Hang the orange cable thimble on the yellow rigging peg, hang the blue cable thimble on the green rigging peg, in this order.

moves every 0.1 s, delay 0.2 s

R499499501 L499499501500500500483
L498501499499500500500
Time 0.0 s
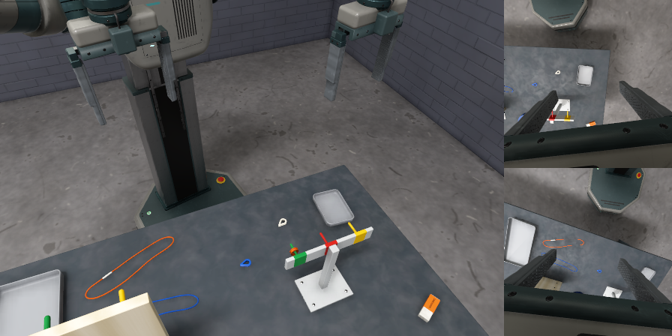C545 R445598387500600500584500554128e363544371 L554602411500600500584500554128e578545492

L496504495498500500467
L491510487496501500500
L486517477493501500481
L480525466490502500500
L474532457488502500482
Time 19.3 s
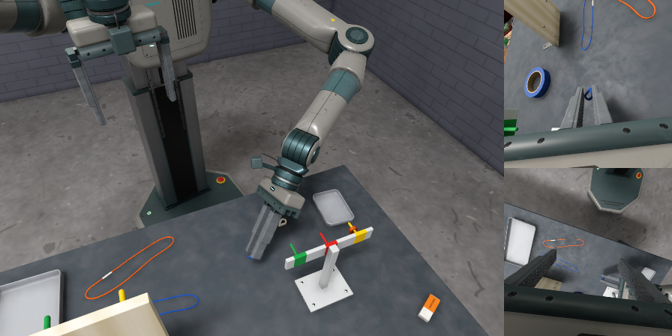C545 R445598387500600500584500554128e363544370 L500676355462572442465546581017e565605467

L509485500486512482500
L509485500487512481500
L509485500487512481500
L509485500488511481500
L509486500488511480500
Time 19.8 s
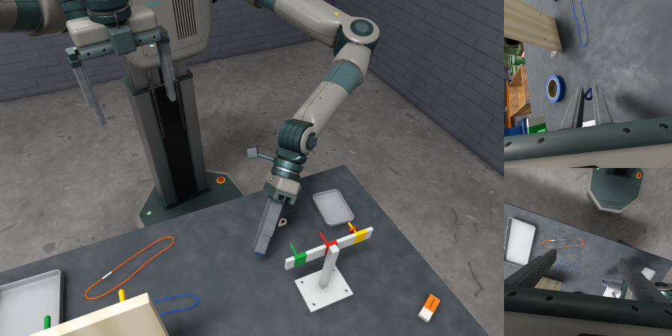C545 R445598387500600500584500554128e363544370 L503671354469569435492567574017e567602469

L510486500488511480500
L510485500488511480500
L510485499489511480500
L509485499489510479500e502488499
L510486499490510478500e502488499
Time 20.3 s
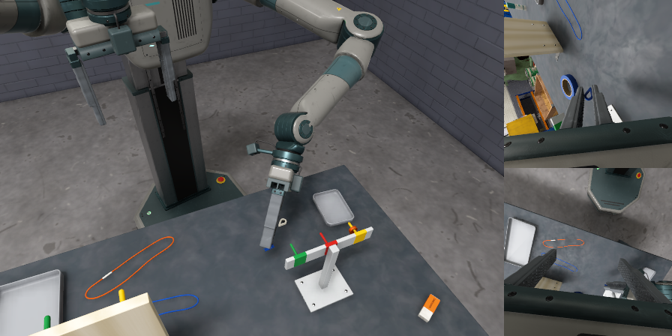C545 R445598387500600500584500554128e363544370 L508665354478565427526576560017e569599471

L510486500490510478500e502488499
L511485499491510478500e502490500
L511485499491509478500e502489500
L511486499492509478500
L510486499492508478500
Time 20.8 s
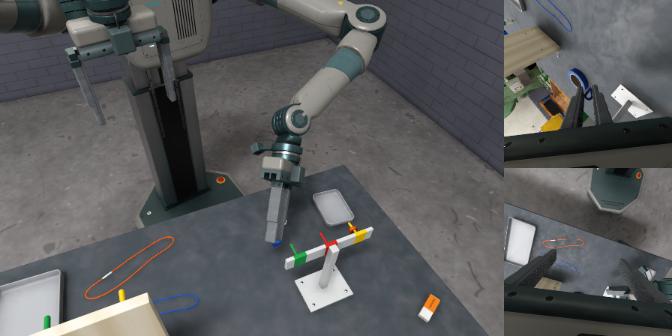C545 R445598387500600500584500554128e363544371 L511660353486561422553571546017e571595471

L510486499493508479500
L507489500494506483500
L506491499496505487500
L504495500
hold
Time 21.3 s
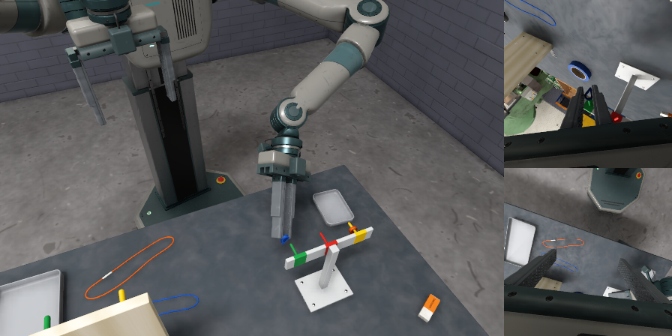C545 R445598387500600500584500554128e363544371 L515656352493556418574558534017e571591470

hold
L500498502499500500500
hold
L500499502
hold
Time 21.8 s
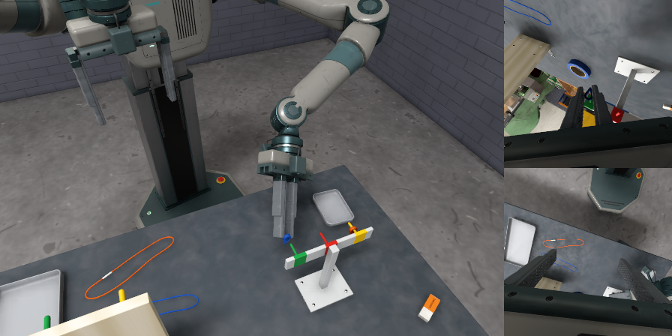C545 R445598387500600500584500554128e363544371 L515655352494555417576556532017e571590470

hold
L500499500
L501499498
L503499494
L504499490
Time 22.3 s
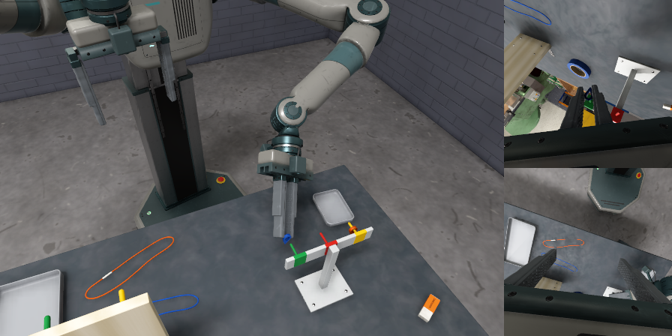C545 R445598387500600500584500554128e363544371 L516655352494555417576556532017e571590470

L506499487
L507499485
L506500485
L505500487
L504500491
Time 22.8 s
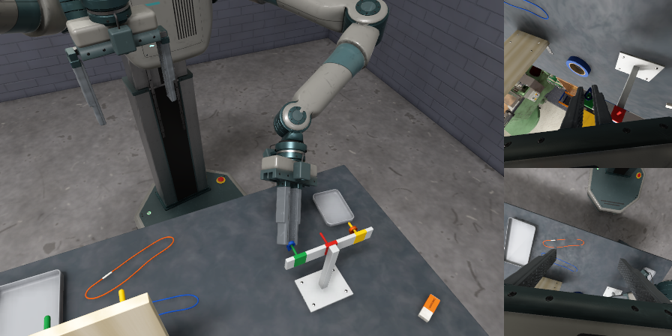C545 R445598387500600500584500554128e363544371 L518655346494555417576556532017e569590468

L503500495500500500521
hold
L501499500
hold
hold
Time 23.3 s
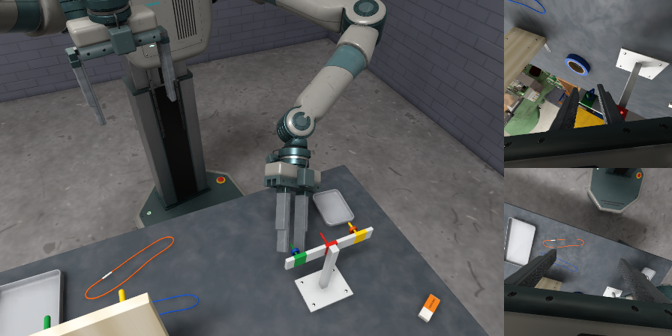C545 R445598387500600500584500554128e363544371 L519656344494555417576556532038e568589466

hold
hold
hold
hold
hold
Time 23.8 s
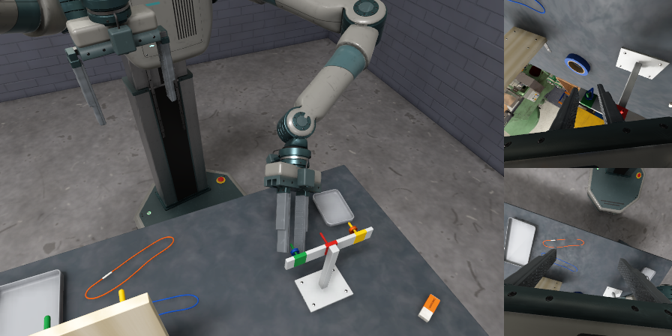C545 R445598387500600500584500554128e363544371 L519656344494555417576556532038e568589466

hold
hold
hold
hold
hold
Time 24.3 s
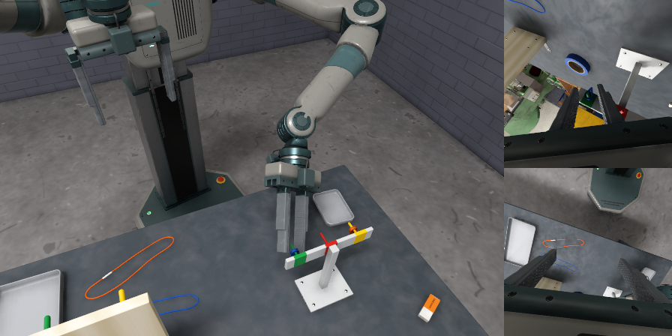C545 R445598387500600500584500554128e363544371 L519656344494555417576556532038e568589466

hold
hold
hold
hold
hold
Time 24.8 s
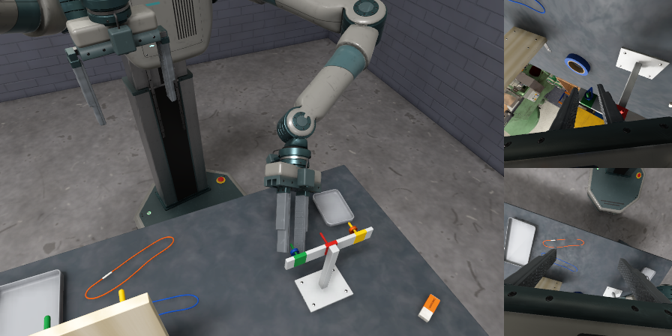C545 R445598387500600500584500554128e363544371 L519656344494555417576556532038e568589466

hold
hold
hold
hold
hold
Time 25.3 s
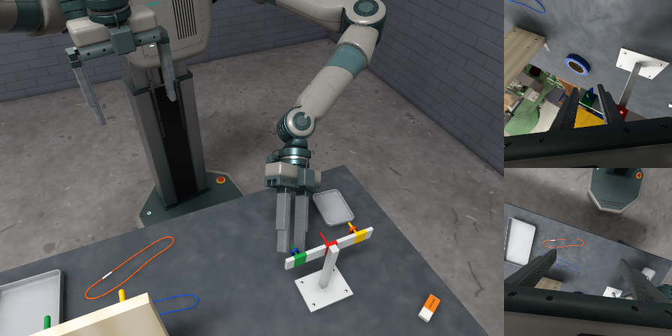C545 R445598387500600500584500554128e363544371 L519656344494555417576556532038e568589466

L501494507500500500513
L501489515500500500526
L503480529
L503473541500500500506e521482526
L504467549e525477533
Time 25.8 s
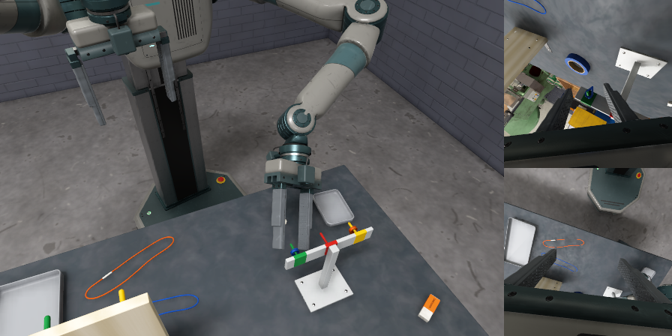C545 R445598387500600500584500554128e363544371 L519652349494556417576556532070e570588469

L504467551e523476533
L503471543e519479529
L502479532e514485522
L501487519e507492512
Le504497506
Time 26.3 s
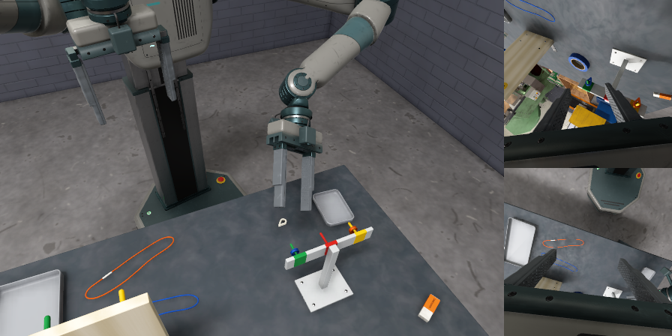C545 R445598388500600500584500554128e363544371 L521641365494555417576556532070e579580481

L500497504
hold
hold
hold
hold
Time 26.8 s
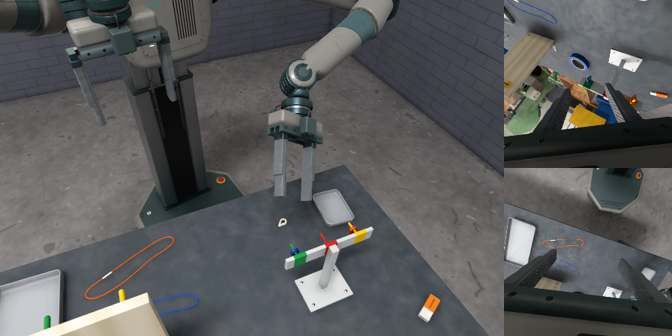C545 R445598387500600500584500554128e363544370 L521640366494556417576556532070e580579483

hold
hold
hold
hold
hold
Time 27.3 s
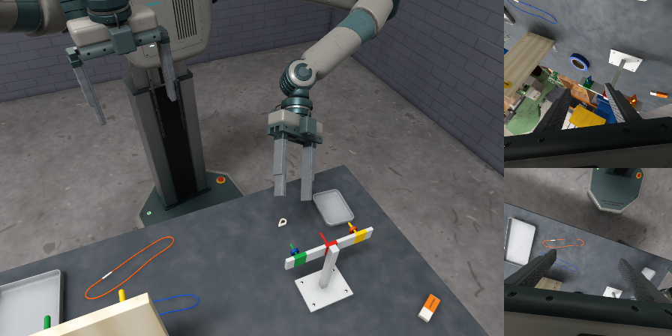C545 R445598387500600500584500554128e363544370 L521640366494556417576556532070e580579483

done
